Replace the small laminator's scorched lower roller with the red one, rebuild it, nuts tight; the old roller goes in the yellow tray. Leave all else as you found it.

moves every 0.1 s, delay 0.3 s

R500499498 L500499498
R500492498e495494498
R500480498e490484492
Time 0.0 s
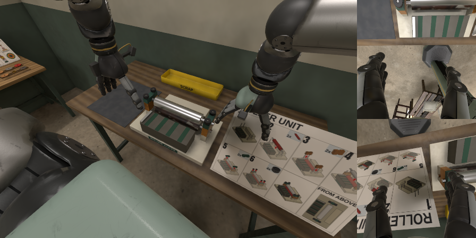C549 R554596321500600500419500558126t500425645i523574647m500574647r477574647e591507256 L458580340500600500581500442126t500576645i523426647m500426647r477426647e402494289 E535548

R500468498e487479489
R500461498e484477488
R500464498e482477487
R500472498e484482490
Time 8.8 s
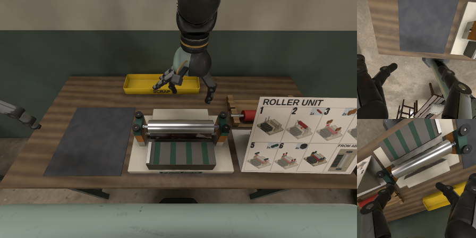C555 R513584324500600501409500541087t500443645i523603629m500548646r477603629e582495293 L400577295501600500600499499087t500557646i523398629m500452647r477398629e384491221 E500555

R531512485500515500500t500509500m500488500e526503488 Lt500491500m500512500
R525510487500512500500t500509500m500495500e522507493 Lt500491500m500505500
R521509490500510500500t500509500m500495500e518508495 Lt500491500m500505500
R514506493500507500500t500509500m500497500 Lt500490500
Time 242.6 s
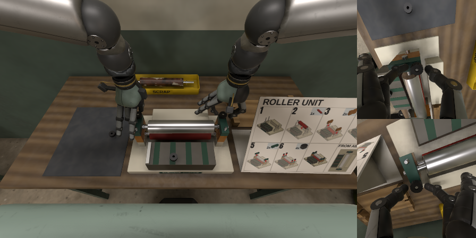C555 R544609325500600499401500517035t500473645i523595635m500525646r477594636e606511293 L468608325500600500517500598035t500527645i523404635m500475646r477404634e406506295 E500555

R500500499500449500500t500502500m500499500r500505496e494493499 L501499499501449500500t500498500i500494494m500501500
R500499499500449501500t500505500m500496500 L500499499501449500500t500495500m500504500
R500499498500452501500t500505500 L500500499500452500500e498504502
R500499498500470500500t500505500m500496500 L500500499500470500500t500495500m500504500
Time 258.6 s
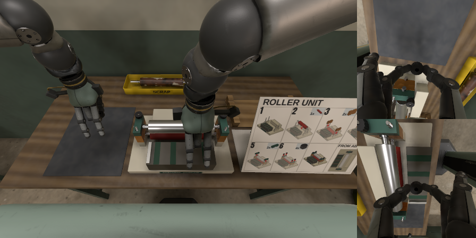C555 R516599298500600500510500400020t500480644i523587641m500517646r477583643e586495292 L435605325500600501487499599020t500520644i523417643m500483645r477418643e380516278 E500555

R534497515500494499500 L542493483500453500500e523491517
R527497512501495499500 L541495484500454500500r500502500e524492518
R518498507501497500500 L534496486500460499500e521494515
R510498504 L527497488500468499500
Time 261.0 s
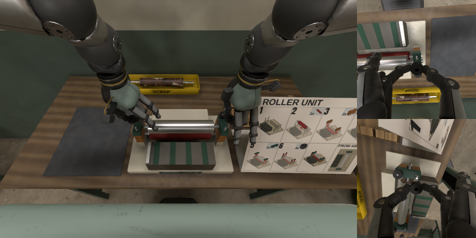C555 R544596312500600500527500404020t500480644i523589640m500517646r477578645e609499281 L468595311500600500401500515020t500520644i523421645m500483645r477422644e399504288 E500555

R500511498e497503505 L500511499
R500507498 L500507498
R500506498 L500506498500500500500
R500506499 L500506499e503501503
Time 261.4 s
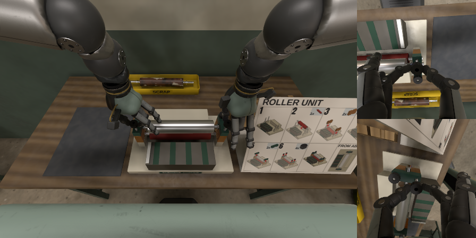C555 R544604311500600500527500404020t500480644i523589640m500517646r477578645e608503284 L468602311500600499401500514020t500520644i523421645m500483645r477422644e399508291 E500555

R500504499
L500500499
hold
hold
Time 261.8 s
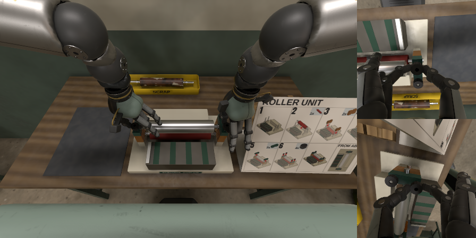C555 R544607311500600500527500404020t500480644i523589640m500517646r477578645e608504286 L468606311501600499401501514020t500520644i523421645m500483645r477422644e400509293 E500555

R499502499 L500503499
R500506500500504500500 L500506499500504501500
R500505500500523500500 L500504499500523501500
R500501499500543500500e501504503 L501501498500544500500e503497500
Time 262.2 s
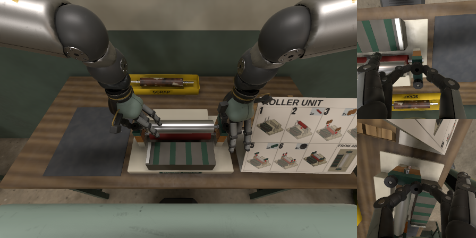C555 R544608311500600500527500404020t500480644i523589640m500517646r477578645e608504286 L468606311501600499401501514020t500520644i523421645m500483645r477422644e400509293 E500555

R500500499500553500500 L501500497500553500500
R499501499500555500500 L501500497500555500500
R500501499500555499500e499504503 L501500497500555500500e503496498
R500500499500554499500 L500500497500554500500
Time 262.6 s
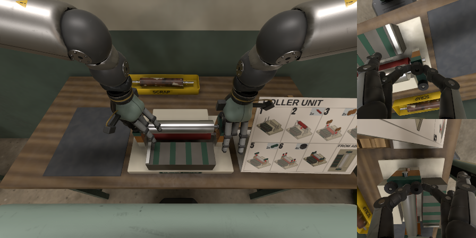C555 R544609311500600500494500400020t500480644i523589640m500517646r477578645e608505287 L468608311500600499411500546020t500521644i523421645m500483645r477422644e401509294 E500555

R500500500500554500500 L500500497500554500500e503495499
R500501500500556500500 L500500497499555500500
R500500500501556499500e499504504 L500500497499555500500
R500500500500555499500 L500500497500555500500e503496498
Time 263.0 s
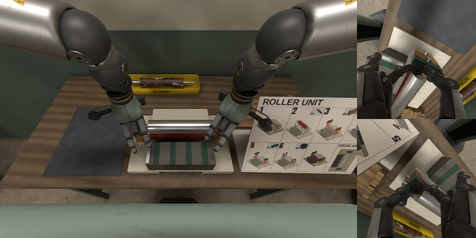C555 R544609311501600500423500436020t500480644i523589640m500517646r477578645e608507288 L468607311500600500472500596020t500521644i523421645m500483645r477422644e401507293 E500555

R500500500500555500500 L499500497500555500500
R501501500500555500500t500516494i500499500m500477490e501505502 L499500497500555500500t500484494i500501500m500521491r500501501e502495498
R501501500500554499500t500505498m500492497 L499500497500554500500t500495499m500507498r500500501
R501500500500551499500t500499500i500501500m500500501 L499500497500551500500t500501500i500499500m500500501r500500499
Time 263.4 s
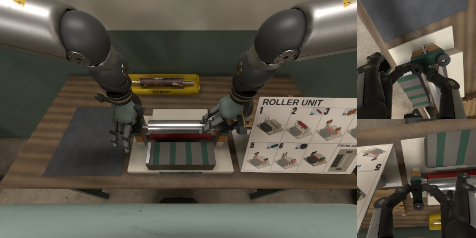C555 R544609311501600500401501513020t500480644i523589640m500517646r477578645e609509289 L468608311500600500551500586020t500521644i523421645m500483645r477422644e402505292 E500555

R501500500501533500500m500501500 L499500497499533500500i500499500m500499500r500500499
R501500499501507500500i500501500 L500500497499507501500
R500499499500479500500t500500499m500501500e497496499 L500498499500479500500t500500499m500499499r500499500e502499500
R500497499500457500500t500498500m500502500 L500496500501457500500t500502500i500499499m500497500r500498500
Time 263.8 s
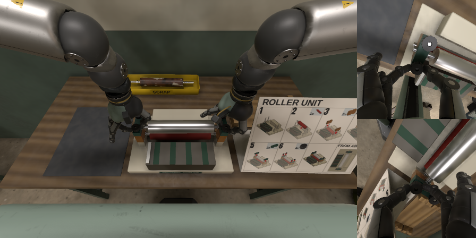C555 R544609311500600499440501580022t500478644i523588640m500518646r477578645e610511290 L467608311500600501597500522022t500522644i523421645m500483646r477422645e402504291 E500555

R499497498500448500500t500494500i500504497m500506500r500508496 L500497500501447500500t500505500i500492495m500494500r500492496
R499498498500445500500t500493501i500505496r500514492e497495499 L500499499500445500500t500507500i500487492m500493500r500487493e499505503
R500500499500445500500t500496501r500514492 L500499499500445500500t500506500i500482489m500495500r500486492
R500500499500446500500i500511491r500512492e497495499 L500499499500447500500t500502500i500485490r500488492
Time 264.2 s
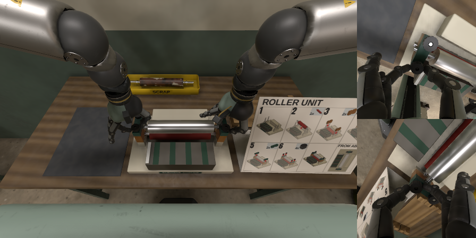C555 R544609311500600500424500565026t500477644i523589640m500520646r477578645e610510289 L467607311500600500590500544026t500523644i523420645m500480646r477421644e402503290 E500555

R500500498500445500500r500511492 L500500499500445500500t500499501i500490492r500490493
R500499498500446501500i500510492r500509493e498496498 L500500499501446500500i500495496r500491493e500503503
R500499499500446501500r500507494 L500499499501446500500i500497497m500500501
R500499499500446500500i500506495 L501499499500446500500t500499500i500496496
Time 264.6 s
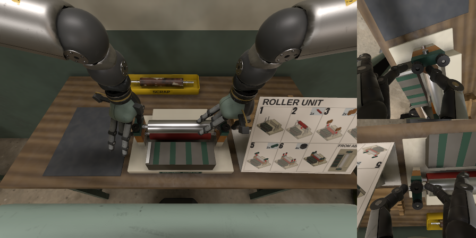C555 R544609311501600500401500487036t500472645i523591639m500525646r477592637e609508289 L467607311500600500528500596038t500529644i523403634m500474646r477407636e401505291 E500555

R500499498500446500500i500504496e497496499 L500500499500446500500e500504503
R500499499500445500500t500502500i500504496m500499500 L500500499500445500500t500498500i500497497m500502500r500499499
R500499499501446501500t500505500m500495500e498496497 L500499499500446500500t500495500m500505500
R500500499500450501500t500505500 L500499499500450500500t500495500m500506500
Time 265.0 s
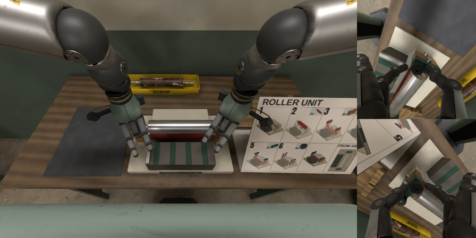C555 R544609311500600500441500419036t500472645i523599633m500526646r477601631e608507288 L467607311500600500450500587037t500528645i523400632m500474647r477398630e400508293 E500555

R500499499500468500500t500505500m500495500 L500499499500468500500t500495500m500506500
Rt500502499m500497499 Lt500496499i500497497m500505498r500500501
Rt500509497i500497503m500487496r500500499 Lt500490497i500499499m500514495r500504504
Rt500516494i500495504m500476490r500498502 L500500499501500500500i500503503r500506505
